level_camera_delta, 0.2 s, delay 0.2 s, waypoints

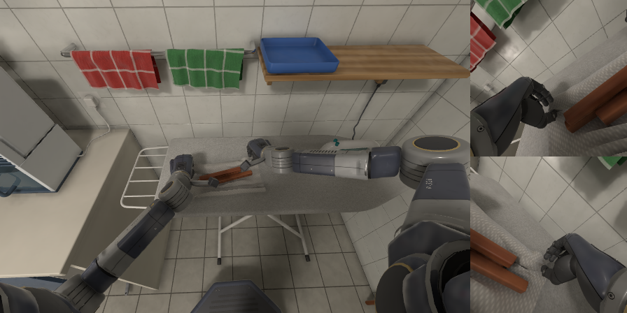R 71 591 487, -8 97 24, -31 -26 92, 15, tips 16 34 123, 21 62 124, 4 65 125, -13 62 122, -27 64 109. L -172 589 425, -7 91 40, 14 41 -90, 18, tips 15 -30 124, 21 -64 125, 4 -62 126, -13 -61 122, -28 -63 109. Base. Camera 1494, 0 77 64, 100 0 0

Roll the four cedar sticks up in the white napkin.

R501501494500491500485t502517494i500489496m500492497r500497500l500497500 L502503495499506500492t500493499i500503499m500504499r500502500l500502500 B500499500
